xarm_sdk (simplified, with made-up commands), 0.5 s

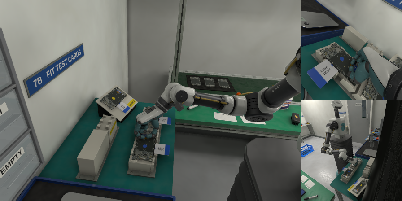R 441 -296 47, 4 27 -96, 92 37 14, 0, tips 17 36 106, 19 55 108, 7 44 70, -10 40 62, -21 40 56. Base. Camera 342 310 594, 11 -85 -51, -99 -16 4
arm.set_servo_cartesian([440.6, -296.4, 47.0, 171.6, -13.2, 114.1])
arm.set_gripper_position(0)
arm.move_thumb(17.2, 35.8, 106.0)
arm.move_index(18.6, 54.8, 108.5)
arm.move_middle(6.8, 43.6, 69.7)
arm.move_ring(-9.7, 40.4, 62.2)
arm.move_little(-21.3, 40.0, 56.0)
base.move(0.0, 0.0, 0.0)

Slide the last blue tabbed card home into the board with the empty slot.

arm.set_servo_cartesian([440.4, -297.4, 46.9, 179.4, -14.2, 112.8])
arm.set_gripper_position(4)
arm.move_thumb(17.3, 37.4, 105.4)
arm.move_index(19.0, 53.8, 106.6)
arm.move_middle(6.7, 43.6, 69.6)
arm.move_ring(-9.7, 40.5, 62.7)
arm.move_little(-21.1, 40.0, 56.0)
base.move(-0.1, 0.0, 0.0)
